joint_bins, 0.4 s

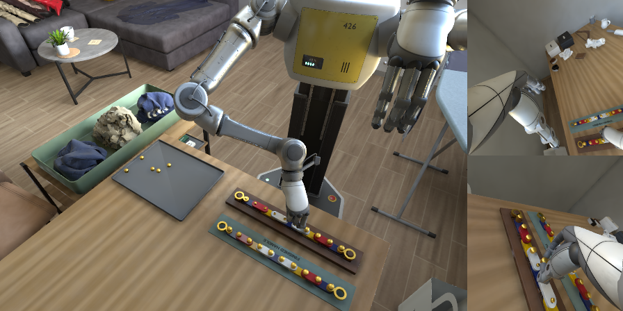R joints 60 31 -99 113 13 -66 90, 512 37 62, 0 0 -100, 88 47 0, 2, tips 18 39 122, 18 67 123, 7 49 68, -12 47 60. L joints 100 63 -58 123 83 -96 82, 581 130 582, 0 0 -100, -100 0 0, 104, tips 9 10 133, 25 -112 135, 6 -113 135, -11 -113 131. Torso joints 775. Base. Camera 1056 45 863, -66 -27 -71, -37 93 -1

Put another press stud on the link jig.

128 128 128 128 128 128 128 0 128 128 128 128 128 128 128 128 128 128 128 128 128 128 128 128 128 128 128 255 128 128 128 128 128 128 128 128 128 128 128 128 127 128 128 128
